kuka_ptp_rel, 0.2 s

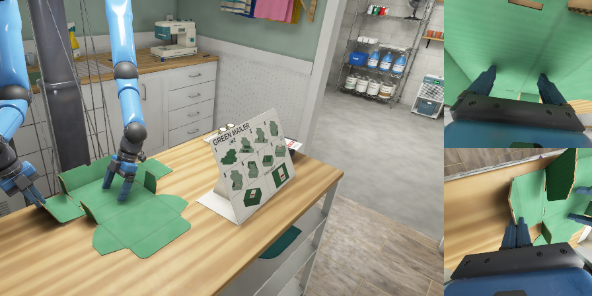R joints 30 7 86 23 -93 -28, 469 -344 65, 20 33 -92, -2 94 33, 6. L joints -28 28 45 27 -62 -71, 518 -123 20, 1 -46 -89, 100 2 0, 88. Torso joints 818. Base. Camera 1361 -560 711, -56 67 -48, 74 67 8

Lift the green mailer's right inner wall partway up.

R: PTP_REL {A1 -3.14, A2 -1.79, A3 5.83, A4 -4.17, A5 -0.95, A6 3.23}
R: GRIP(0.4)
L: PTP_REL {A1 0.00, A2 0.05, A3 -0.08, A4 0.01, A5 0.03, A6 -0.01}
L: GRIP(88.0)
